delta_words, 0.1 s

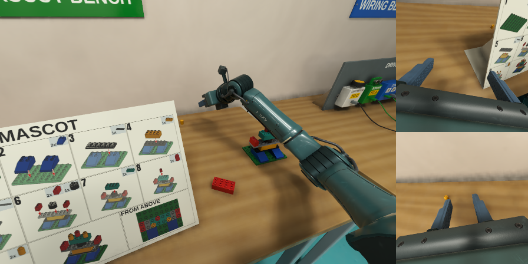R 34 287 629, -45 56 70, 84 0 54, 41. L -497 255 41, 10 57 81, 99 1 -13, 110. Base. Camera 414, 0 57 82, 100 0 0

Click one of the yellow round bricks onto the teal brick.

R right 0 L right 0 B514529500
